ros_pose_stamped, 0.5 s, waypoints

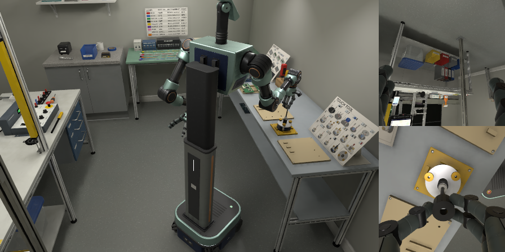R 548 -247 1051, 2 -1 -100, -98 20 -2, 19, tips 0 -18 145, 12 18 146, -12 18 146. L -27 299 881, -76 10 -65, -14 -99 0, 126, tips 0 75 145, 12 -74 147, -12 -74 147. Base. Camera -1155 -889 1964, 61 58 -54, 68 -73 -1
right_pose: {position: {x: 0.5476, y: -0.2466, z: 1.0506}, orientation: {x: -0.633, y: 0.774, z: -0.010, w: 0.004}}
right_gripper: {position: 0.0190}
right_thumb: {thumb_x: 0.0000, thumb_y: -0.0182, thumb_z: 0.1451}
right_index: {index_x: 0.0115, index_y: 0.0181, index_z: 0.1462}
right_middle: {middle_x: -0.0115, middle_y: 0.0178, middle_z: 0.1465}
left_pose: {position: {x: -0.0271, y: 0.2987, z: 0.8815}, orientation: {x: -0.905, y: 0.064, z: 0.420, w: 0.028}}
left_gripper: {position: 0.1261}
left_thumb: {thumb_x: 0.0000, thumb_y: 0.0751, thumb_z: 0.1455}
left_index: {index_x: 0.0115, index_y: -0.0741, index_z: 0.1465}
left_middle: {middle_x: -0.0115, middle_y: -0.0741, middle_z: 0.1465}
base: {forward: 0.0000, left: 0.0000, turn_left: 0.000}

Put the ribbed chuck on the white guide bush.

right_pose: {position: {x: 0.5495, y: -0.2485, z: 1.0441}, orientation: {x: -0.636, y: 0.772, z: 0.007, w: -0.003}}
right_gripper: {position: 0.0043}
right_thumb: {thumb_x: 0.0000, thumb_y: -0.0034, thumb_z: 0.1390}
right_index: {index_x: 0.0115, index_y: 0.0061, index_z: 0.1423}
right_middle: {middle_x: -0.0115, middle_y: 0.0058, middle_z: 0.1425}
left_pose: {position: {x: -0.0269, y: 0.2988, z: 0.8814}, orientation: {x: -0.905, y: 0.064, z: 0.420, w: 0.028}}
base: {forward: 0.0001, left: 0.0001, turn_left: 0.000}
